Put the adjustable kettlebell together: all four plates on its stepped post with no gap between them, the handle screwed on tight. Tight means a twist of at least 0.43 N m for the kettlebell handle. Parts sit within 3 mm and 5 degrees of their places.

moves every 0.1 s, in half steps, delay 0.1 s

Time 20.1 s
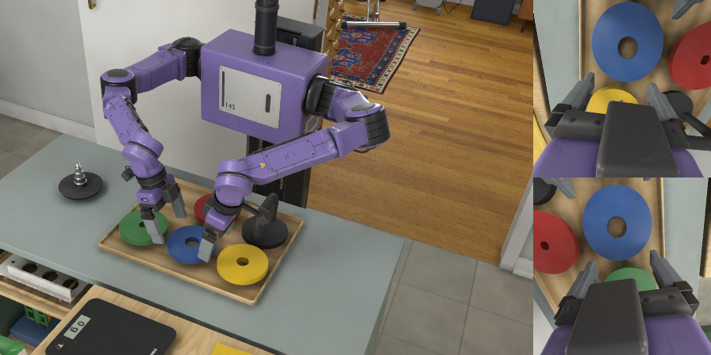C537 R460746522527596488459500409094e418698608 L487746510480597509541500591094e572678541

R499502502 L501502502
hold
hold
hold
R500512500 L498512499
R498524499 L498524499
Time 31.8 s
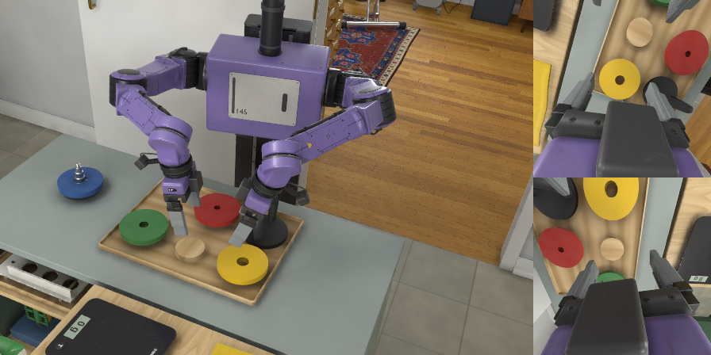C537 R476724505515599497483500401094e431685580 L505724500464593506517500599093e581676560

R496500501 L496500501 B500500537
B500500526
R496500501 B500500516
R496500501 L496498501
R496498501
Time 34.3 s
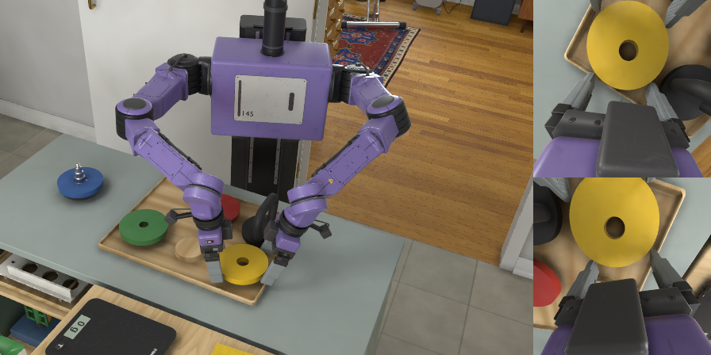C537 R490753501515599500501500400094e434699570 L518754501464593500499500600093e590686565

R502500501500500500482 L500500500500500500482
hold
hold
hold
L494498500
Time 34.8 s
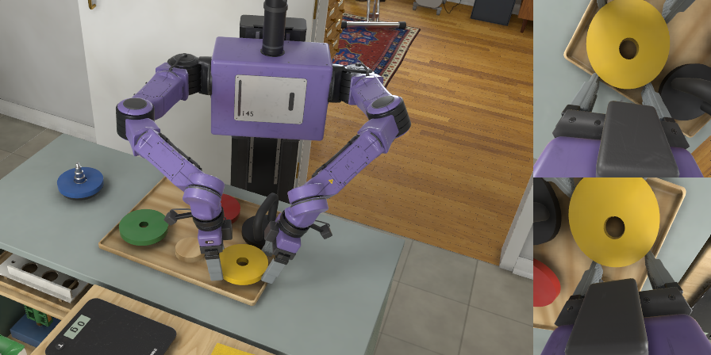C537 R490753500515599500501500400078e434699570 L518754501465594500499500600077e590686565

R510500501 L489498501
R514500502 L484498500
R516500502
hold
hold
R516490502499498496490 L483488502501500504491
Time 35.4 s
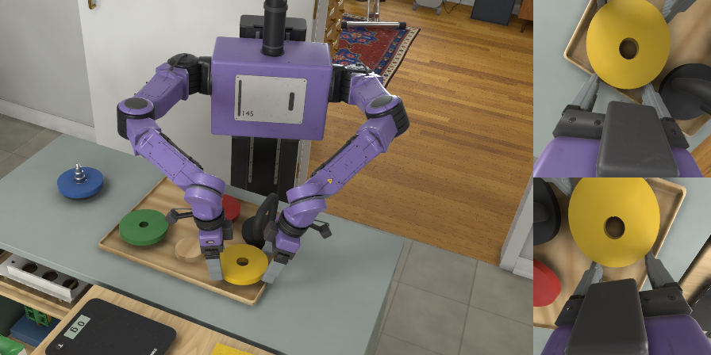C537 R490753500513599500501500400078e435698570 L518754501466594500499500600077e589686565

R516476502500498494490 L483476502e501498502
R516456502 L483454502e499490502
R521430506500498494500 L480430505
R521404507e508466502 L481402508
R518384509e510458503 L479384509
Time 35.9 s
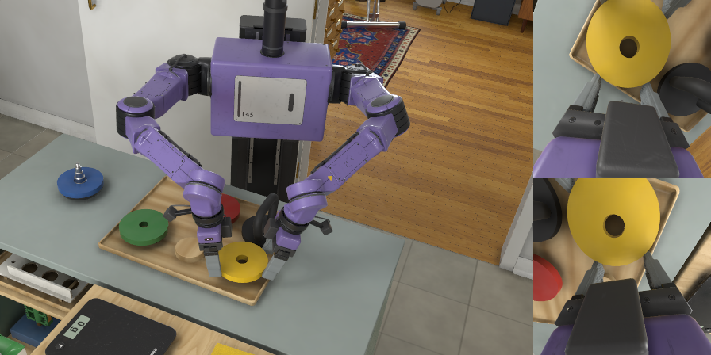C537 R489749500513599500500500400072e435696570 L519750500467594500499499600072e589684565

R503378513500498492507e498454508 L466378512500500508508
R481384518e482454514 L446386517499500510500
R449412528e450466526 L414414527499500512500
R423442536e427482535 L387442537498500516500
R406470542e412496543 L371470543500500516500
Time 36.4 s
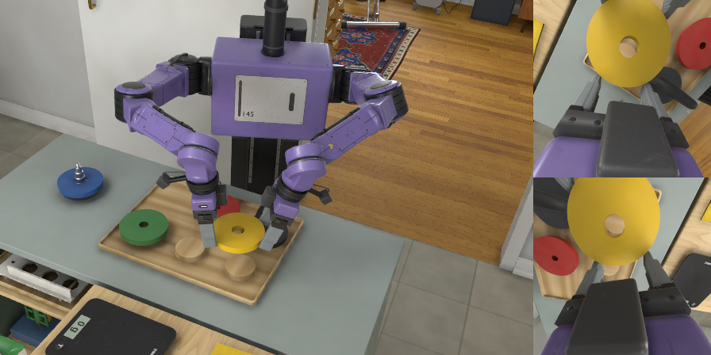C537 R484727502513599500500500400072e433687572 L514728502466594500499500600072e586676568

R404484543e413504548 L369484542500500516500
R420490539e427506543 L385490538500500515500
R442492532e445506535 L407492532500500515500
R474490522 L439492521
L463492513
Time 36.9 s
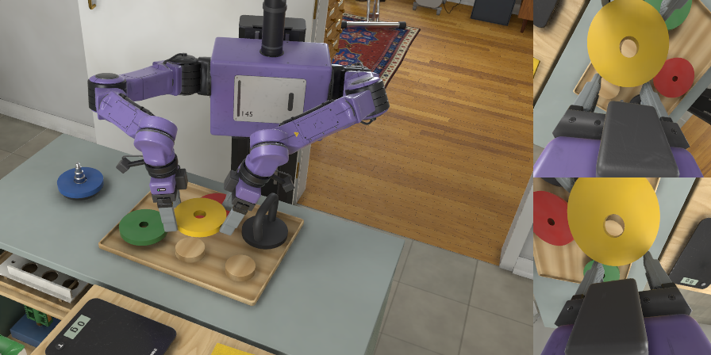C537 R462725509513599500500500400072e416687581 L492726509460592500499500600072e575675568

hold
hold
R519492507500498494500
R519492507 B500500494
B500500483
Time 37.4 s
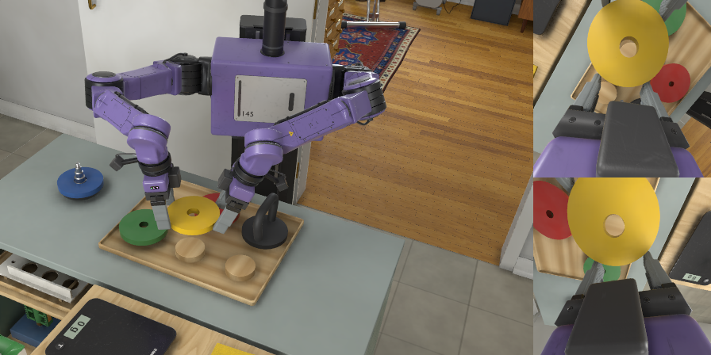C537 R460725510513599500500500400072e414687582 L490726510459591500499500600072e574675568

B500500469
R515492506 L480492507 B500500457
R513492507 B500500447
L479492509 B500500438
B500500431
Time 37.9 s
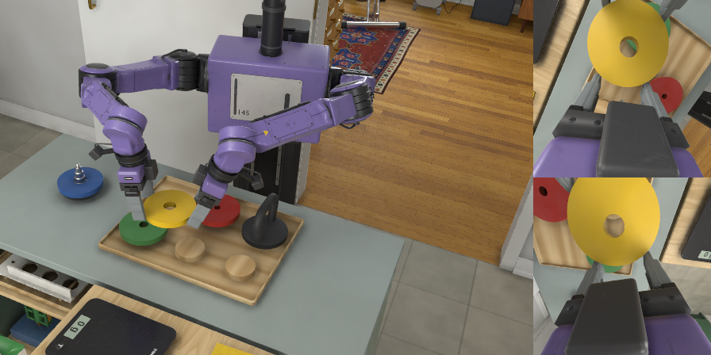C537 R443725518512599499488500401072e406687595 L473726515459591505511500599072e563675562

L483490510500500506500 B500500425
B500500421
R518492503 B500500420
B500500421
B500500423
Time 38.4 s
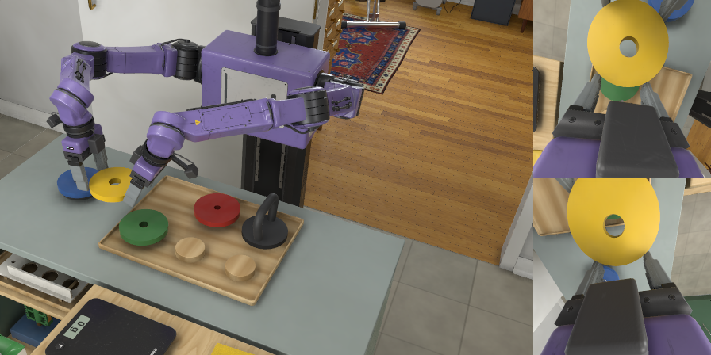C537 R409725544512599495462500408072e394687629 L436726533462591516537500593072e536675554

B500500428
R522490495 B500500435
L493492513 B500500444
B500500454
L495492511 B500500465
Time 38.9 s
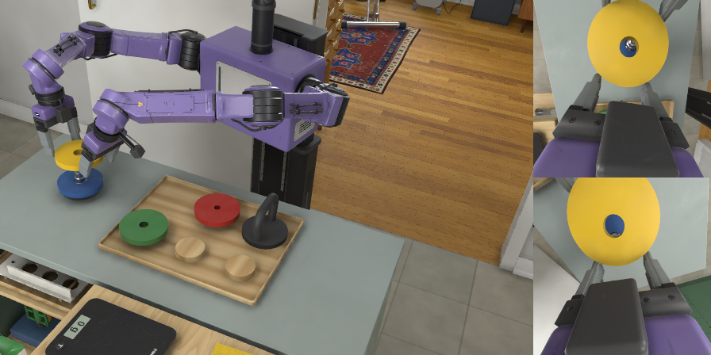C537 R385725575510599492440500420072e392687661 L409726558467591524559500581072e511675553

R521490489 B500500477
R522490487
L496492509
hold
R520492489
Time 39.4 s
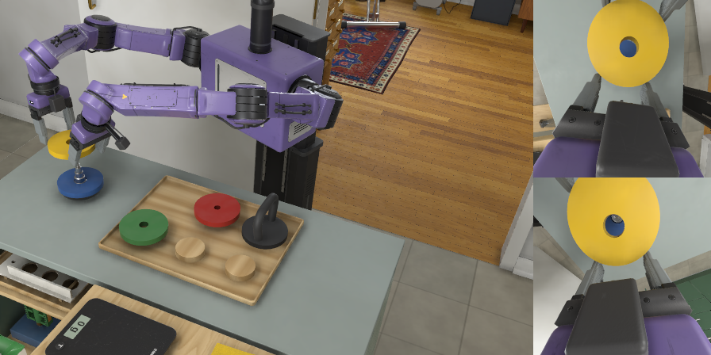C537 R380725585509599492434500425072e393687670 L402726566469591527565500576072e504675554

hold
hold
R524510486 L500510508
R530528479 L508528500
R530550479 L508550500
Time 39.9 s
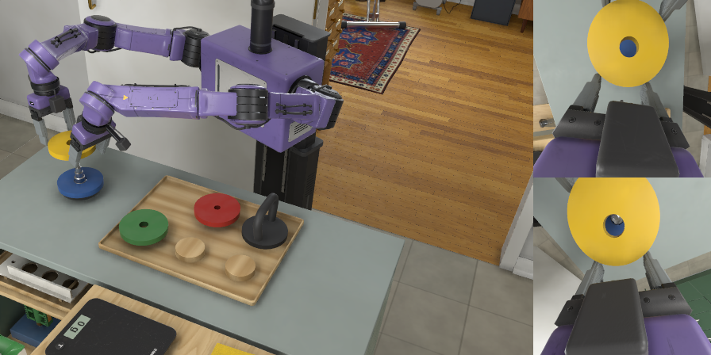C537 R380725585510599492434500424072e393687669 L403726565469591527565500576072e504675554

R525560484 L501560504
R519564490 L495564511
R516562494e495536505 L492562514
R516554494 L494554515
R519546492 L495548513
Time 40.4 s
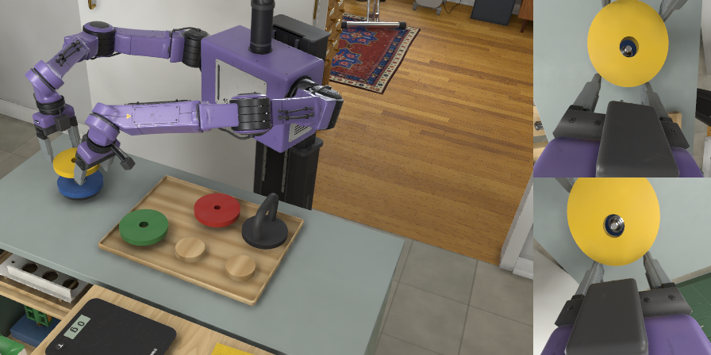C537 R382739583510599492434500425072e392692670 L404739563469591527565500576072e505680550

R519536492 L495538513
R517530492 L495532513
R517526492 L493526513
R516522494 L492522514
R516512494 L493512513
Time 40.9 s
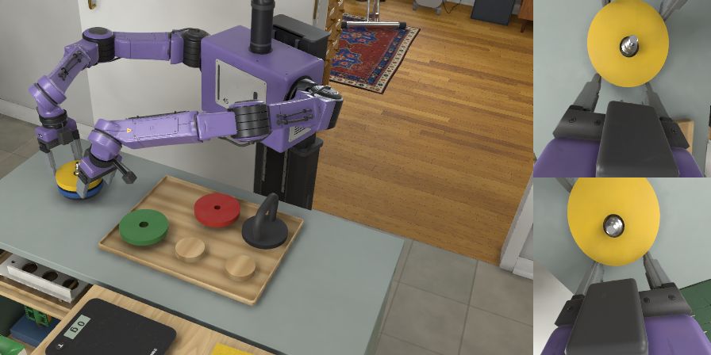C537 R382748583510599492435500424072e391697670 L405749564469591527565500576072e505683550

R517502492
R517500492
hold
hold
R509500496497498497522 L498500508503500503522
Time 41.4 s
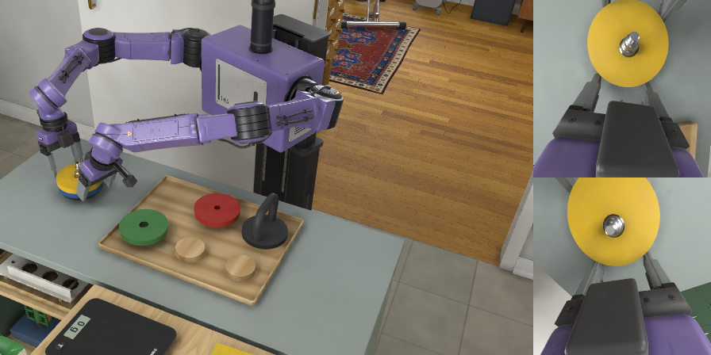C537 R382750583510599491434500425072e391698670 L405751564468591528565500576072e505684549

R506498500 L503496503
R499482504497498497500 L507482496e513496491
R497460505 L508458494e515486491
R498430501e502476501 L502430499
R500406500e504466493 L502408499
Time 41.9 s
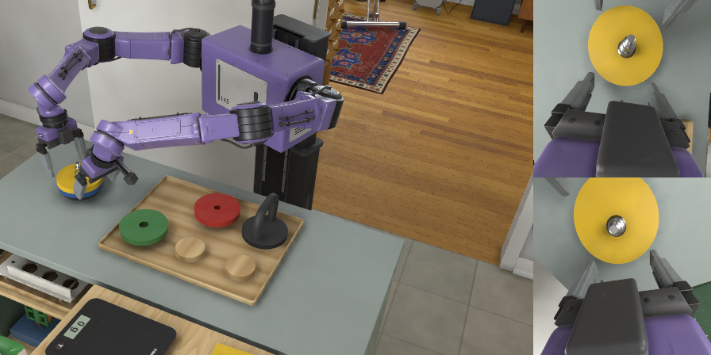C537 R383746583512599490435500424094e391697671 L405747564467590529565500576094e506684548

R505388497e507456487 L505388497
R513384489e511450480 L515386489498500499500
R540412465499500498500e515460467 L540410467497500497500
R567446441495500495500e516474453 L567444441494500492500
R589478422494498492500e519488443 L587476421492498490500
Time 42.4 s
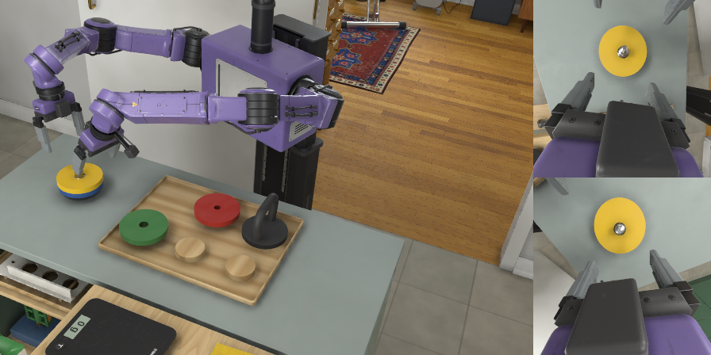C537 R386726580513599489435500424094e393688668 L409726561467590527565500576094e509675549

R597494412492498490500e521496435 L597492412492498490500
R600498410492498490500e525500434 L602498411492500490500
R599500412492498490500e529504429 L601498413492500490500
R599502414492500490500 L601500413491500487500
R599502414490500489500 L601500413491498487500
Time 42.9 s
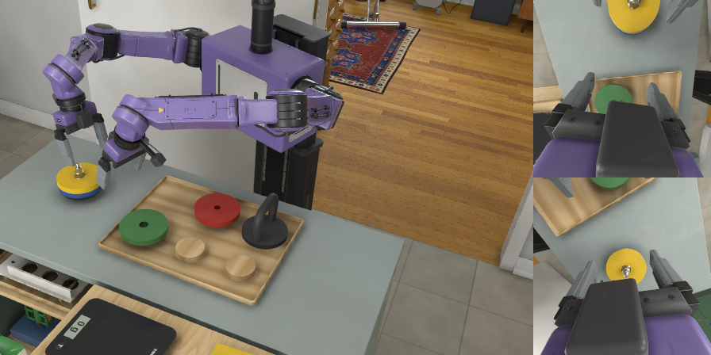C537 R406724562520597484436500423094e398687654 L429724543473594522564501577094e525670541

R599502412490500491500 L601502413491500487500
R599506414490500491500e543510431 L599506414493500488500
R591526420492500492500 L591526420492500490500
R575552433492500492500 L578552431494500490500e551524478
R549586455 L551584455496500493500e533538478
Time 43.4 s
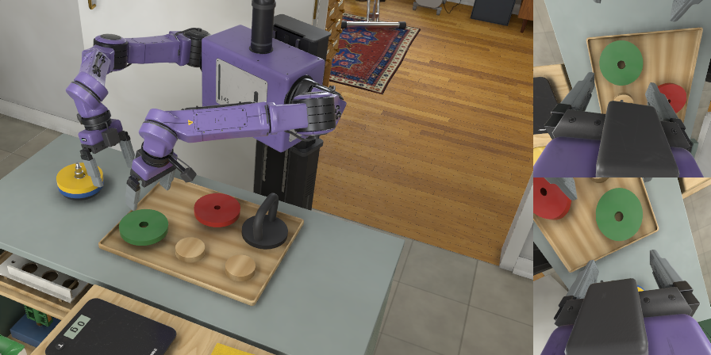C537 R426726544526594479436500423094e406688639 L449726525480597516564500577094e540669536

R523604477 L526604478
R506602493 L508602494
R498584499 L502582501
R499552502 L501550502
hold
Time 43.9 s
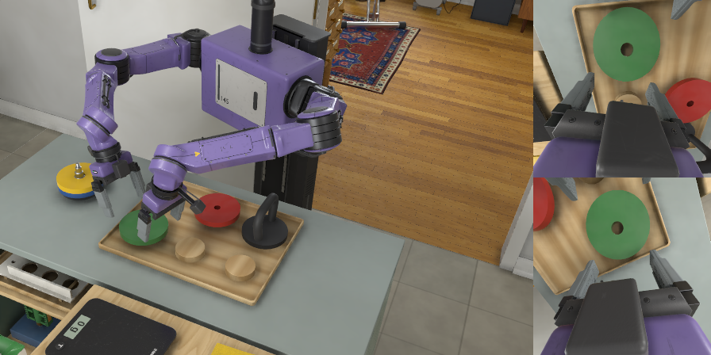C537 R431745539528593477436500423094e408697635 L454745521483597515564500577094e544677532

hold
L500500500
hold
hold
hold
